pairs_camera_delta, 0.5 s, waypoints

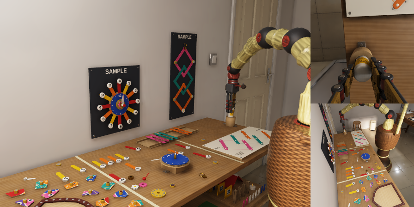R 514 40 1808, -1 98 21, -73 14 -67, 33. Base. Camera 527, 1 -98 -21

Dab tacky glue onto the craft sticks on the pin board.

position x=+0 y=+0 z=+1 grip=+11 | base forward=+0 left=+0 turn_left=+0.0
